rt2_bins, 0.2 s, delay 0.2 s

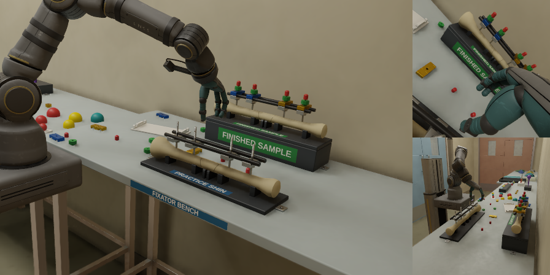R 409 -324 157, 0 -2 -100, 100 -2 0, 52, tips 12 7 105, 20 72 106, 6 72 105. Base. Camera -409 -929 423, 76 57 -31, 62 -78 7

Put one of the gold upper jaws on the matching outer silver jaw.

0 145 152 107 123 128 132 58 128 128 128 128 128 128 128 128 128 128 128 128
